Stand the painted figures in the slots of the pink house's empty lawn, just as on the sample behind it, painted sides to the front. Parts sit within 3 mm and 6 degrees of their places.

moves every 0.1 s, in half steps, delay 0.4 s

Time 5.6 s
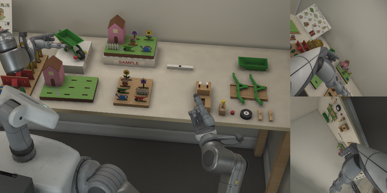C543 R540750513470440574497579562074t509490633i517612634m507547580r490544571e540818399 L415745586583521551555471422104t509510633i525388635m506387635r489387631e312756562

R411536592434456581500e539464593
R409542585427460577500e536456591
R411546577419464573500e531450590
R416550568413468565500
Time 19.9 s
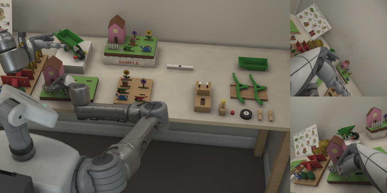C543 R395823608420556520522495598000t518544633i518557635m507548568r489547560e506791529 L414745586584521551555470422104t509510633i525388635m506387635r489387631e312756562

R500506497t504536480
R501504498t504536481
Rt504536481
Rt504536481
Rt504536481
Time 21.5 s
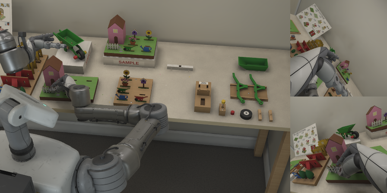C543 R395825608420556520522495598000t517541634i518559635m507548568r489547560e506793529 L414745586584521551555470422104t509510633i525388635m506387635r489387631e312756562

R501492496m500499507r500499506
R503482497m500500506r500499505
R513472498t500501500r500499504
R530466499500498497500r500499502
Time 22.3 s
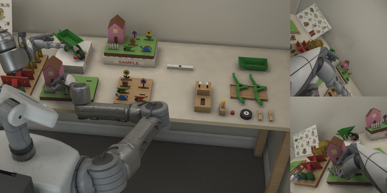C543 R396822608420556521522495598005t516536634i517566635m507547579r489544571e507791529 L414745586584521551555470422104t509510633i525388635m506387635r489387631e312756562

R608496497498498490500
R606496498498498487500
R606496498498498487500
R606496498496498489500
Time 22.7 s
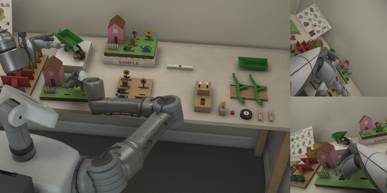C543 R414818608423561520521495598004t516536634i517566635m507547580r489543571e518781525 L414745586584521551555470422104t509510633i525388635m506387635r489387631e312756562

R606496498498498490500e542446462 Le502504501
R606496498499500489500
R606496498499500489500
R606496498496498489500
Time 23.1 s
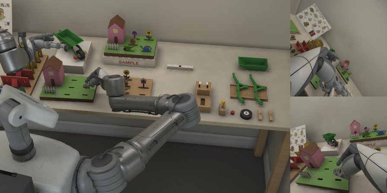C543 R436818608428567518519495598004t516536634i517566635m507547580r489543571e531771517 L414745586584521551555470422104t509510633i525388635m506387635r489387631e311756562

R601500499496498489500
R591508498498500490500
R565518498498500493500
R533526499
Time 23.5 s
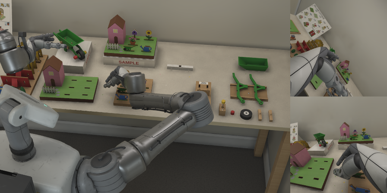C543 R459818608433572517518494598004t516536634i517566635m507547580r489543571e540761509 L414745586584521551555470422104t509510633i525388635m506387635r489387631e312756562

R508532499
R498532499501500498500
R500524497
R500512497
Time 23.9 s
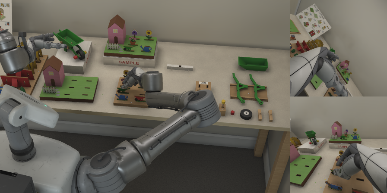C543 R476821608437576515517495598004t516536634i517566635m507547580r489543571e544754503 L415745586584521551555470422104t509510633i525388635m506387635r489387631e312756562

hold
hold
hold
hold
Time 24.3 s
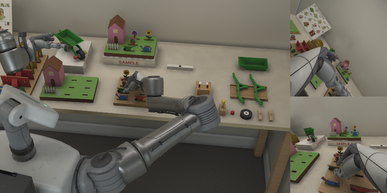C543 R476827608438577515517495598004t516536634i517566635m507547580r489543571e545760503 L414745586584521551555470422104t509510633i525388635m506387635r489387631e312756562

hold
R497498497
hold
R497498497
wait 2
Rt500502500
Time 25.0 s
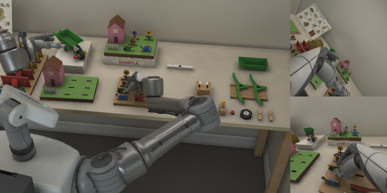C543 R476827608438577515517495598004t516536634i517566635m507547580r489543571e545761503 L414745586584521551555470422104t509510633i525388635m506387635r489387631e312756562

Rt501505500i500497500
hold
Rt501505500i501497500
Rt501504500i501496500
Rt500504500
Rt501504500i500496500
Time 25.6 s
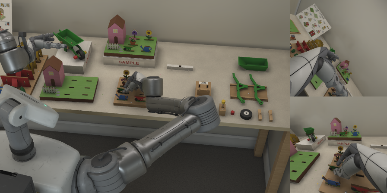C543 R475827608438577515517495598002t516538634i517565635m507547580r489543571e545761503 L414745586584521551555470422104t509510633i525388635m506387635r489387631e312756562

Rt501507498i501494498
Rt502521491i503480491m500500497r500500497
Rt504534481i506468481
R498496499t505537479i508465479m500500496r500500497
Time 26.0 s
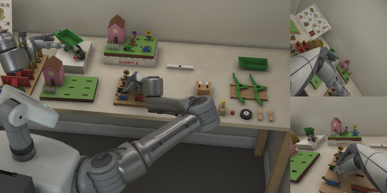C543 R476827608438577515517495598000t517543635i518561635m507547580r489543571e545761503 L414745586584521551555470422104t509510633i525388635m506387635r489387631e312756562

R498490499t505537479i508465479m500500497r500500497
R498480499t504536479m500500497r500500497
R497472497t504536479m500500497r500500497
R488468498t504536479m500500497r500501497
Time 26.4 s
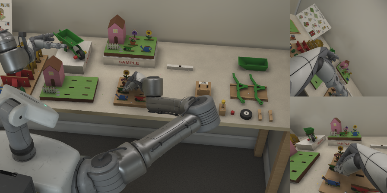C543 R476827608438577515517495598000t518545634i518559635m507547578r489543569e545761503 L414745586584521551555470422104t509510633i525388635m506387635r489387631e312756562

R463470497t504536480m500500497r500501497e483472517
R433476496t504536480m500500497r500501497
R410484495t504536480m500500497r500501497
R397488494t504536480m500500497
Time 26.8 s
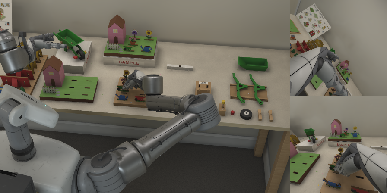C543 R475824608438577515517494598000t518546633i518559635m507547574r489543566e545758503 L414745586584521551555470422104t509510633i525388635m506387635r489387631e312756562

R393492493t504536480m500501497r500501499
R393496493t504536480r500502499
R393498493t504536480e450510549
R393498493t504536480
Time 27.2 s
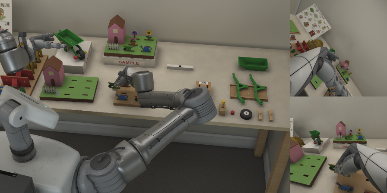C543 R463819608438577515517495598000t518546634i518559635m507548571r489545562e541754508 L414745586584521551555470422104t509510633i525388635m506387635r489387631e312756562

R395498494t504536480
R396502493t504536480e439516548
R406500494t504536480e437508543
R421502494t504536480
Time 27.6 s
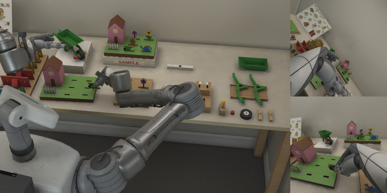C543 R441819607438577515517495598000t518546634i518559635m507549568r489547560e531757517 L414745586584521551555470422104t509510633i525388635m506387635r489387631e312756562

R450508494t504536480
R474510496t504536480
R491508498t504536480
Rt504536480
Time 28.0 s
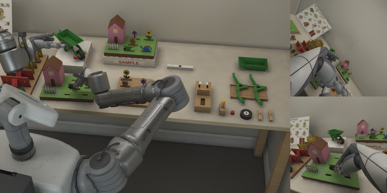C543 R420819606438577515517495598000t518546634i518559635m507549568r489547560e519758527 L414745586584521551555470422104t509510633i525388635m506387635r489387631e312756562

Rt504536480
Rt504536480
Rt504536480
Rt503536480
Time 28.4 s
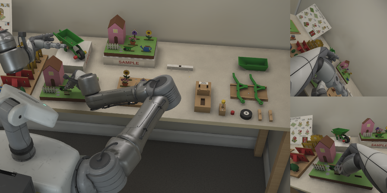C543 R412821605438577515517495598000t518546634i518559635m507549568r489547560e514761530 L414745586584521551555470422104t509510633i525388635m506387635r489387631e312756562

R503498497t503536480
R504498498t503536480
Rt503536480
Rt503536480
Rt503536480
Rt503536480
R501500496504498498500t503536480
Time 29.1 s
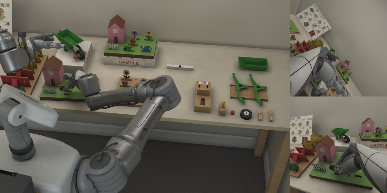C543 R412821605438577515517495598000t518546634i518559635m507549568r489547560e514762530 L414745586584521551555470422104t509510633i525388635m506387635r489387631e312756562

R501502493510494498500t503536480
R501504493510494498500t503536480
R501504496t503536480
R500504497t503536480
R500504497t503536480
R501504498t503536480
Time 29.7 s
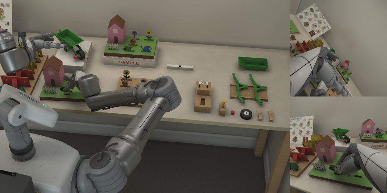C543 R412822605438577516516491598000t518546634i518559635m507549568r489547560e514763529 L414745586584521551555470422104t509510633i525388635m506387635r489387631e312756562

R501506498t503536480
Rt503536480
Rt503536480
Rt503536480i508464479
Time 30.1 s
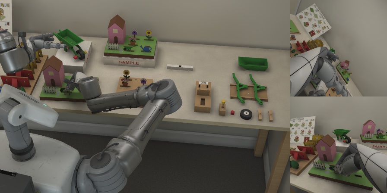C543 R412823605438577517514489598000t518546634i518559635m507549568r489547560e515766529 L414745586584521551555470422104t509510633i525388635m506387635r489387631e312756562

Rt503536480
Rt503535480
R503502497t503535480i508464478
R503506497t503535480
R501508498t503535480
R500508497t503535480
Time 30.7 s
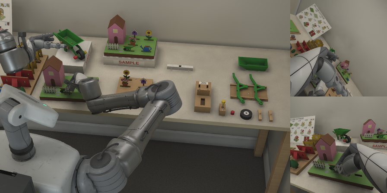C543 R412824605438577517514489598000t518546634i518559635m507549568r489547560e515767529 L414745586584521551555470422104t509510633i525388635m506387635r489387631e312756562

Rt502535480
Rt502535480
Rt502535480
Rt502535480
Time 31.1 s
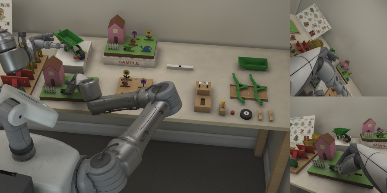C543 R413825605438577517514489598000t518546633i518559635m507549568r489547560e515768529 L414745586584521551555470422104t509510633i525388635m506387635r489387631e312756562

Rt502535480
Rt501519492i504480491
Rt500499500i500499500
Ri500501500
R501500498
Rt500500499i500501499
hold
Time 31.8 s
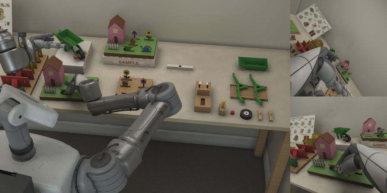C543 R412826605438577517514489598000t518546634i518559635m507549568r489547560e515769529 L414745586584521551555470422104t509510633i525388635m506387635r489387631e312756562

Rt499497500i499503500
Rt499496500i499504500
R500492497t500497500
R503482497t499496500i500501500m500498504r500498505
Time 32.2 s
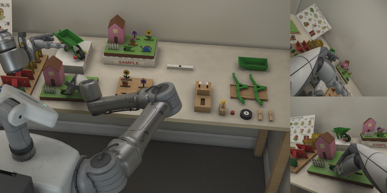C543 R412826605438577517514489598000t517544634i517562635m507549568r489547560e515769529 L414745586584521551555470422104t509510633i525388635m506387635r489387631e312756562

R514472496i500500501m500497505r500497507e510472495
R535466493t499497501i500499501m499499508r500497507e524462487
R562470489498500499500m499500506r500499506
R590482487497500497500i500499500m500500504
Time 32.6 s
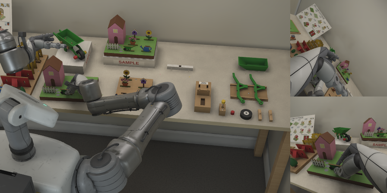C543 R412826605438577517514489598001t517540633i517565635m507549568r489547560e515769529 L414745586584521551555470422104t509510633i525388635m506387635r489387631e312756562

R607494486497502497500m500500502r500500503e565476451
R612498482497502497500m500500502e564474447
R612496482495502496500m500500502
R611496484m500500502
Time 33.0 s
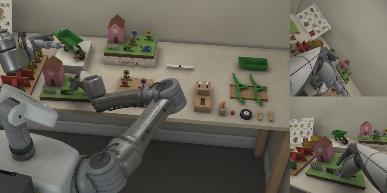C543 R419820604439577517514489598003t516536634i517565636m507546576r489544568e520762526 L414745586584521551555470422104t509510633i525388635m506387635r489387631e312756562

R609498485497500497500m500501502
R611498484495502496500
R605498484e533464452
R594500485497502497500e529474456
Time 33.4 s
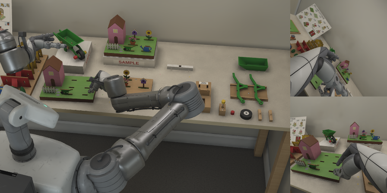C543 R442819601441579516516491598003t516536634i517565636m507546578r489544571e534756515 L414745586584521551555470422104t509510633i525388635m506387635r489387631e312756562

R569508490e519490471
R536522494498500499500e509512489
R513530498e500524503
R503532500e500530506
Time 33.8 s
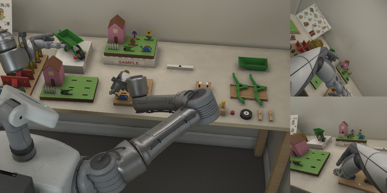C543 R465819598442580515517493598004t516536634i517565636m507547580r489544571e544751502 L414745586584521551555470422104t509510633i525388635m506387635r489387631e312756562

R500524497e500526506
R500510497e499514504
Re500506503
hold
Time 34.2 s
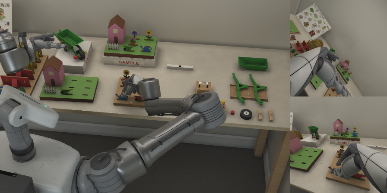C543 R474823597443581515517494598004t516536634i517565636m507547580r489544571e547752498 L414745586584521551555470422104t509510633i525388635m506387635r489387631e312756562

hold
hold
R498498499
hold
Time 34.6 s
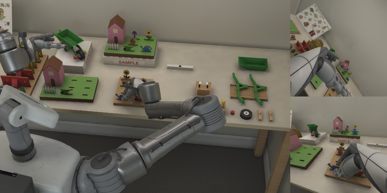C543 R475827597443581515517494598004t516536634i517565636m507547580r489544571e548755498 L414745586584521551555470422104t509510633i525388635m506387635r489387631e312756562

R496498499
hold
hold
hold
Rt500504500i500496500
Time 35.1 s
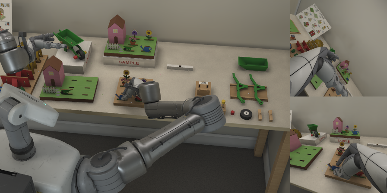C543 R475827597443581515517494598004t516536634i517565636m507547580r489544571e548755498 L414745586584521551555470422104t509510633i525388635m506387635r489387631e311756562

Rt501505500i501495500
Rt501505500i501494500
Rt501505500i501494500
Rt501505500i501495500
Rt501506498i501492497
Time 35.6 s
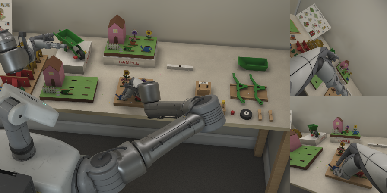C543 R474827597443581515517494598003t516537634i517564636m507547580r489544571e548756499 L414745586584521551555470422104t509510633i525388635m506387635r489387631e311756562

Rt502521491i504478489m500500497r500500498
Rt504534482i507466480r500500497
R498492499t505538478i508463477m500500496r500500497
R498484499t505537479m500500497r500500497
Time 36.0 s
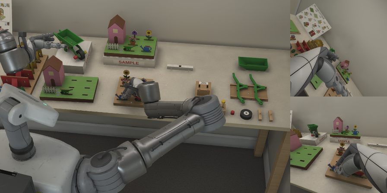C543 R474827597443581515517494598000t517542635i518559637m507547580r489544571e548755499 L414745586584521551555470422104t509510633i525388635m506387635r489387631e311756562

R497474497t505537479m500500497r500500497
R494468498t504536480m500500497r500500497
R476468501t504536480m500500497r500501497
R447470507t504536480m500500497r500501497
